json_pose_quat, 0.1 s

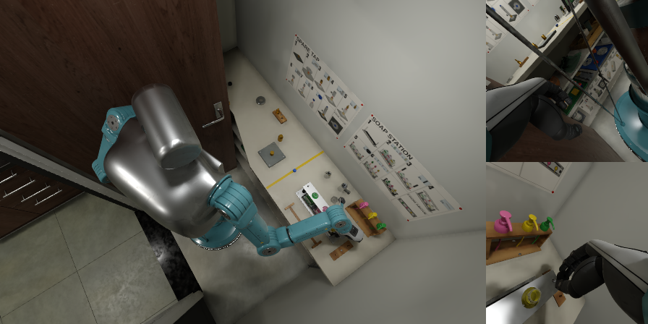R 262 -662 1009, 1 -3 -100, 9 -100 3, 16, tips 15 30 124, 23 60 125, 6 61 125. L 144 173 795, 3 -3 -100, -76 65 -4, 45, tips 15 -17 124, 24 -76 125, 7 -77 125. Base. Camera -69 -372 2169, 26 22 -94, 60 -80 -2
{"right": {"position": [0.262, -0.662, 1.009], "rotation": [0.015, 0.999, 0.043, 0.002], "gripper": 0.016, "thumb": [0.015, 0.030, 0.124], "index": [0.023, 0.060, 0.125], "middle": [0.006, 0.061, 0.125]}, "left": {"position": [0.144, 0.173, 0.795], "rotation": [0.006, -0.416, 0.909, -0.017], "gripper": 0.045, "thumb": [0.015, -0.017, 0.124], "index": [0.024, -0.076, 0.125], "middle": [0.007, -0.077, 0.125]}, "base": [0.000, 0.000, 0.000]}

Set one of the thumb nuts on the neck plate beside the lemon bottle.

{"right": {"position": [0.263, -0.661, 1.006], "gripper": 0.001, "thumb": [0.017, 0.052, 0.116], "index": [0.022, 0.049, 0.121], "middle": [0.006, 0.050, 0.120]}, "left": {"index": [0.024, -0.077, 0.125]}}
